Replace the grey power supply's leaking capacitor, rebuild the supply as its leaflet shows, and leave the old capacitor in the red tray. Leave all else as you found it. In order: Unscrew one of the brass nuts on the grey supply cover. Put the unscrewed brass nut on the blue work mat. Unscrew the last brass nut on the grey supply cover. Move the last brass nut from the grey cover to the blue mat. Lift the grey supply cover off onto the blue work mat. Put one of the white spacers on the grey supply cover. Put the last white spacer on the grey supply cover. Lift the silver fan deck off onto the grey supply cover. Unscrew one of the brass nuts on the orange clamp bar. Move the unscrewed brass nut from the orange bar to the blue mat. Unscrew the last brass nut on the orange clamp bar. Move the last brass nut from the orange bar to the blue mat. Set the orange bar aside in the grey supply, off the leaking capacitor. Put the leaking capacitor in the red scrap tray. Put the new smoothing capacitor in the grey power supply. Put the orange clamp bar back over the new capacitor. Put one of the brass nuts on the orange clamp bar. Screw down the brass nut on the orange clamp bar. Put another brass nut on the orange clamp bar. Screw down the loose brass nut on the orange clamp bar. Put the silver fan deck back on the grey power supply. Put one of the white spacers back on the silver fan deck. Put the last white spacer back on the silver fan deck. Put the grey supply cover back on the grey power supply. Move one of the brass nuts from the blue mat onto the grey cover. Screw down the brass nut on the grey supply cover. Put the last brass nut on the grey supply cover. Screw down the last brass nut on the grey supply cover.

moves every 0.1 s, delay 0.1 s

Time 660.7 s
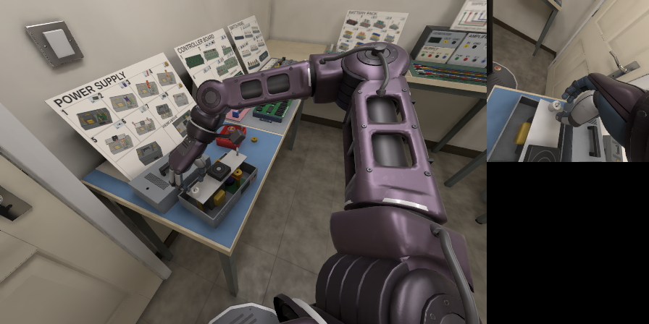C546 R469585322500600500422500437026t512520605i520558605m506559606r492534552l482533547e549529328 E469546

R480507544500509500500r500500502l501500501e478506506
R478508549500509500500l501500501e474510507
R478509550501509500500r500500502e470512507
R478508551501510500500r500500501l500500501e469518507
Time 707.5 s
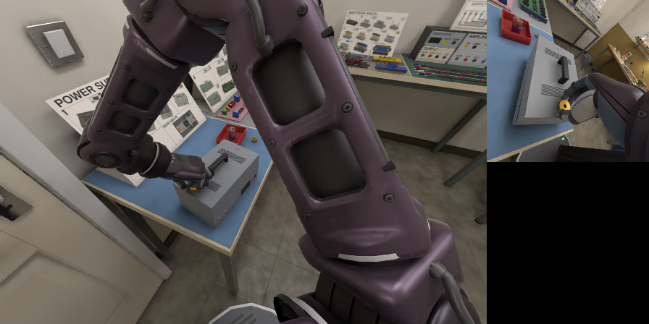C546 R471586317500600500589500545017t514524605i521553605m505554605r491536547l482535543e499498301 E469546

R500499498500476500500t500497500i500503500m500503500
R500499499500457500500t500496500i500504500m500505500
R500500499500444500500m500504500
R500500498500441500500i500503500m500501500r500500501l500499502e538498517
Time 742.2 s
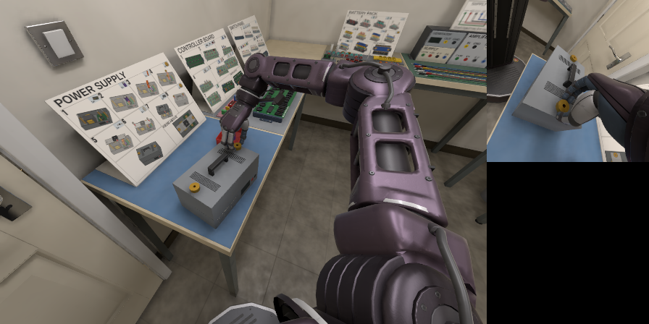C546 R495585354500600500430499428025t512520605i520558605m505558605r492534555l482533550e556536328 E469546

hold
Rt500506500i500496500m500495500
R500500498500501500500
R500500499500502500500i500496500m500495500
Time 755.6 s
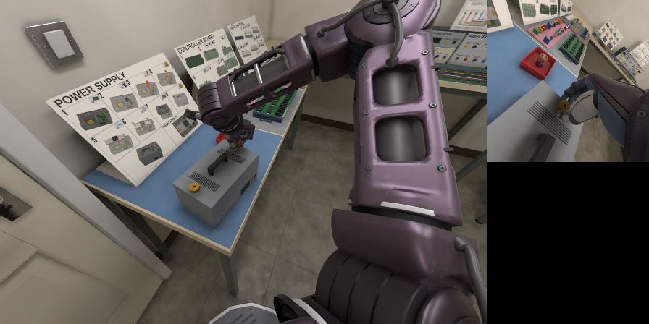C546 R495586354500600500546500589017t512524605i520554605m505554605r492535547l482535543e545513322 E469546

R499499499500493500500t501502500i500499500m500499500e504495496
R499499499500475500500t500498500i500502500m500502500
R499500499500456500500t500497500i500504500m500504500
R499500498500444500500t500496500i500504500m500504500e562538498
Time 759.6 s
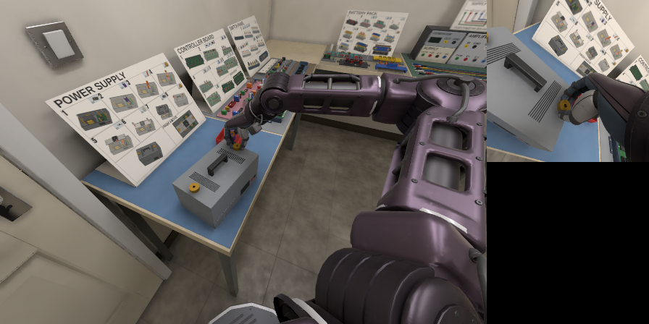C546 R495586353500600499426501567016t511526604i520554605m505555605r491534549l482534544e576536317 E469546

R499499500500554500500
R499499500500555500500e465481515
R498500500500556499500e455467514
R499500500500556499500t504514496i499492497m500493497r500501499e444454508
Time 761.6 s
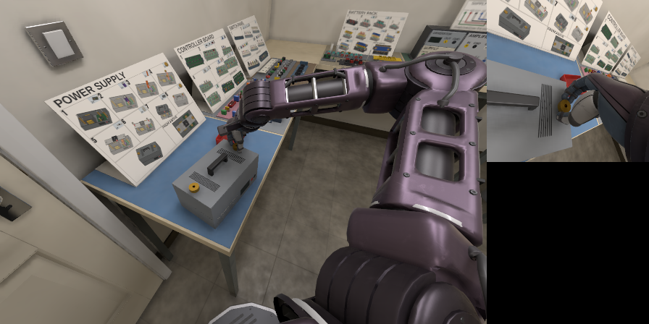C546 R495586353501600499440501580025t512520605i521558605m505558605r492535549l482535544e574533318 E469546

R499499500501447501500r500499501l500499501
R499499500501448500500r500500502l501499502e503518502
R500500500500447500500i499500500m500501500r500500503l501499502
R500501500500445500500r500500503l501499503
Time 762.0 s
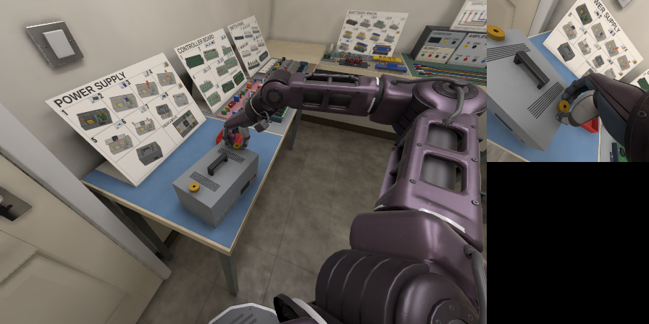C546 R495585354501600500402501522025t512520605i520558605m505557605r492535551l482534546e575539319 E469546

R499500499500443501500r500500503l500499503
R498499498500447501500l500499502
R498499498500458501500r500500502
R499499498500467500500l500500501
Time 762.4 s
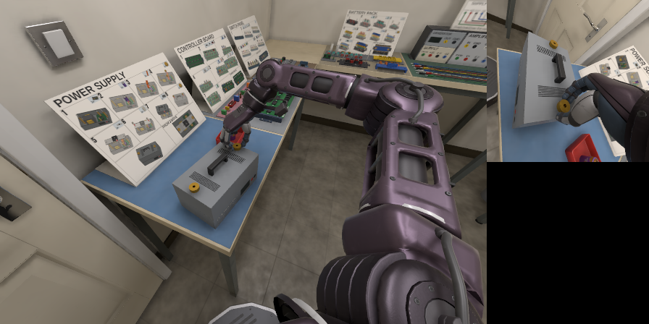C546 R495585353500600500411500454025t512520605i520558605m505558605r492535554l482532549e565542325 E469546

R500500498500471500500e476490509
R500500499501476500500r500499501e477479506
R499499500501486500500
hold
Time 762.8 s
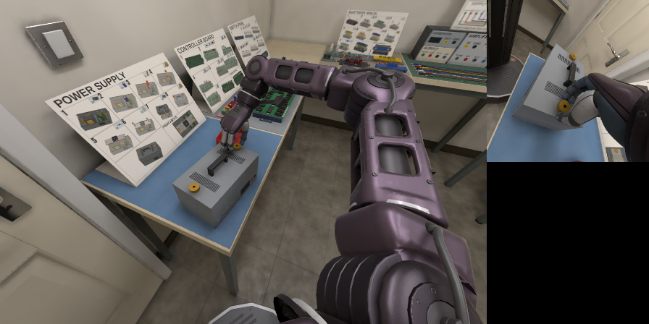C546 R495586353499600500429499429025t512520605i520558605m505558605r492534555l482533550e558538327 E469546

hold
hold
R500499498500501500500t500505499i500498500m500497500
Rt500506499i500496500m500496500
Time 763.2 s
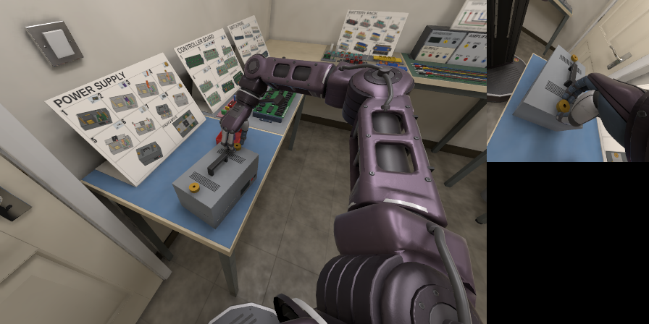C546 R495586354500600500430499428024t512521605i520557605m505558605r492534555l482533550e557537328 E469546

R500499499500502500500t500506500m500496500
R499500499t501500500i500496500m500496500
R499500499501502500500t501502500i500499500m500499500
R499500499501503500500t501507498i500497499m500497499r500500499l500500499e503496498
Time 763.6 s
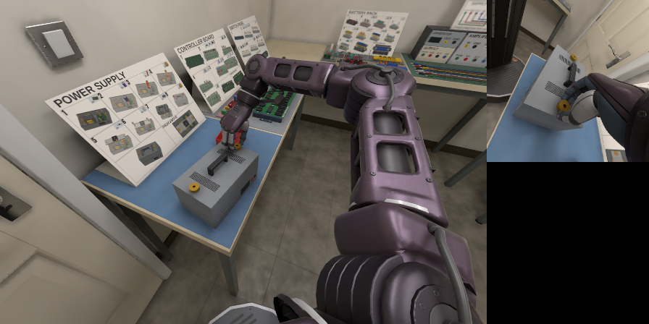C546 R495586354499600500429500430020t512522605i520554605m505554605r492534555l482533550e557537327 E469546

R500500499500513499500t501514496i499496498m500496498r500500497l501500498
R500499499500525499500t501515495i499494498m500495497
R500499498500539500500t501515496m500494498l501501498
R500499498500549500500t502514496i499494499r500500498l501500498
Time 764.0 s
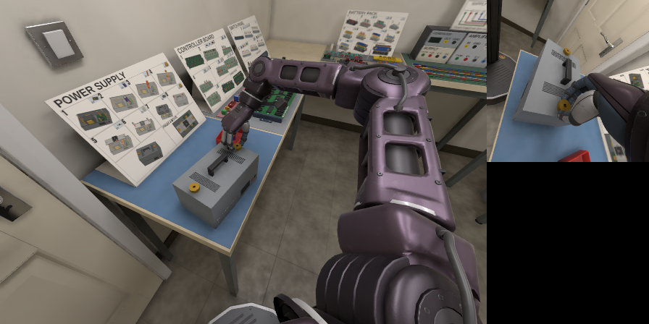C546 R495586354501600500415501448017t512524604i520554605m505554605r492534553l483533548e561536326 E469546

R499499498500554501500r500500498
R499499499500554501500i499493498m499493497r500500498l500500498e528502483
R499499499500552501500
R499499499500551500500t504513496r500500498l500500498e512502492
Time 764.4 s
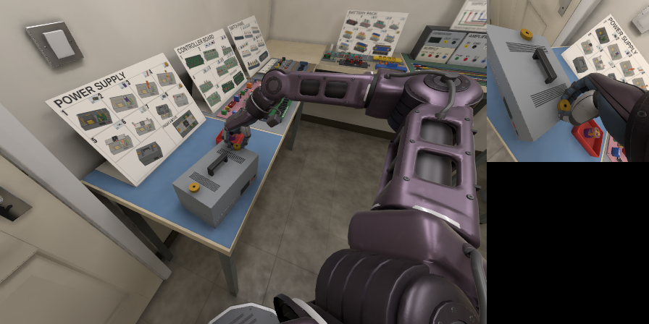C546 R495586354500600500401500517017t511525604i520554605m505554605r492534551l483533546e574536319 E469546

R499499499500551500500e504505498
R499499499500554500500
R499499499500555500500r499501498l500501499
R499499499500556500500e473483513
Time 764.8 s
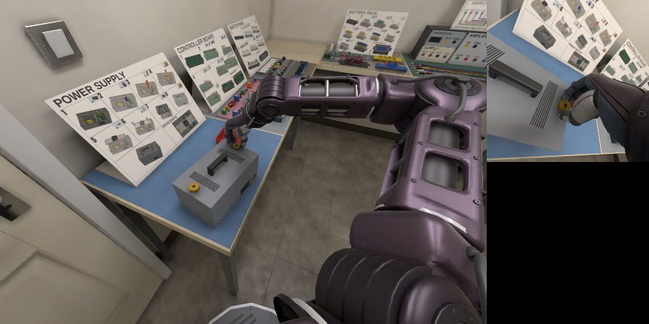C546 R495586353500600500435500576017t511525604i520554605m504554605r492533549l483533544e576536317 E469546

R499499499500556500500e463476515
R499499499500556499500e452463512
R499500499500555499500e442453506
R499499499500554499500e436450499
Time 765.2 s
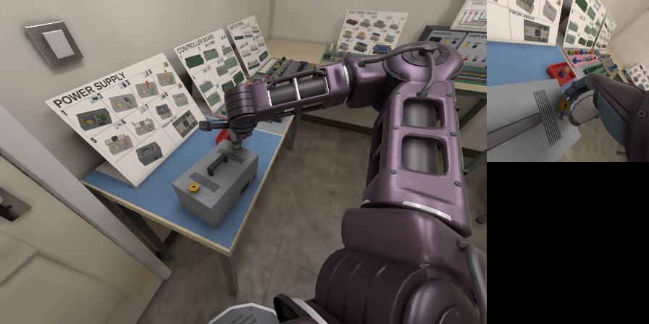C546 R494586353499600499513501599016t511525604i520554605m504555605r491534548l482534543e557522323 E469546

R500498500501540499500e451463496
hold
hold
R501499499499501499500
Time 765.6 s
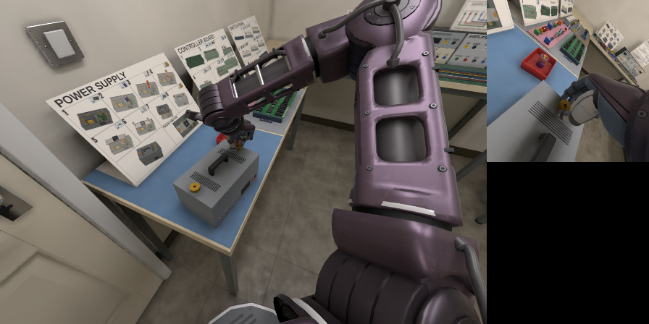C546 R495586354499600501546500589017t512525604i520554605m504554605r491534548l482534543e545513322 E469546

R500499499
hold
Rt502508498i499496499m500496499r500501500
R499499499500497500500t500501500i500499500m500499500r500501500e500496497
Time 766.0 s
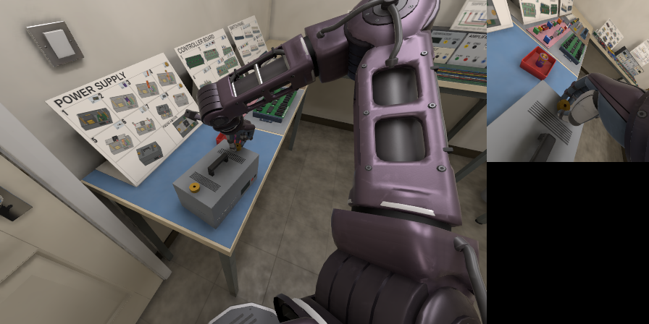C546 R495586354500600500546500589017t512525604i520554605m504554605r491534548l482534543e545513322 E469546

R499499499500488500500t500498500i500502500m500502500r500499500e508495495
R500499499500468500500t500498500i500503500m500502500r500499500
R500500498500451500500i500502500e551522497
R500500498500442500500e565544498
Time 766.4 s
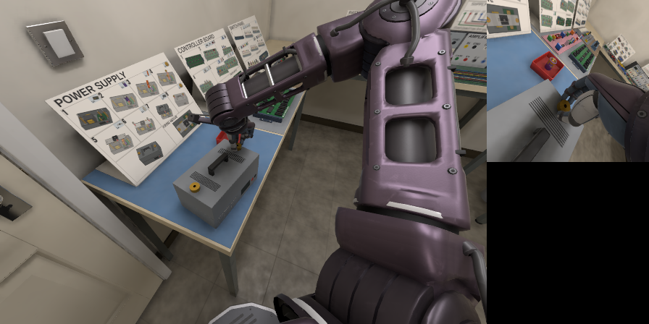C546 R495586354500600499520501598022t512522604i520556605m504556605r492534548l482534543e549512321 E469546

R500500498500441501500e563558496
R500499499501441501500e552557492
R500499500501443500500
R500499500501445500500
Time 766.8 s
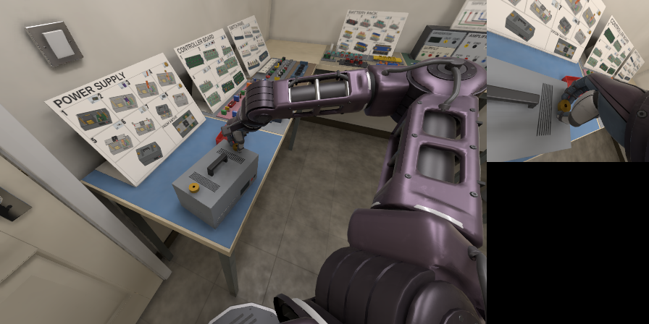C546 R495586353501600499437501577022t512522604i520557605m504557605r492534548l482534543e574534318 E469546

R499499500501447501500
R499499500501447501500e501517503
R500500500500447500500t500499500r500500501l500500501
R500500499500444500500m500501500
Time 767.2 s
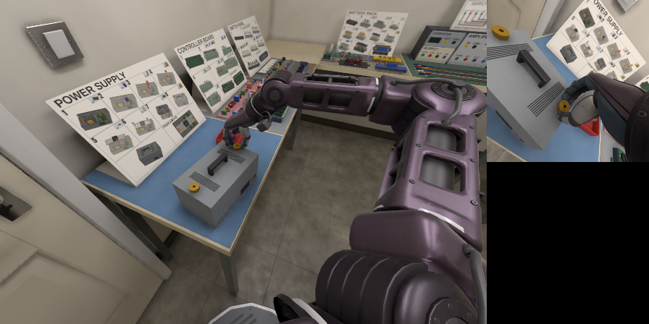C546 R495586354501600500401501516022t512522604i520557605m504557605r492534548l482534544e575540319 E469546

R499499499500443500500i500501500r500500502l500499502
R498499498500450501500l500500501
R498500498500461501500r500500503l500499502
R499500498501469500500m501500500r500500503l501499502e476497511
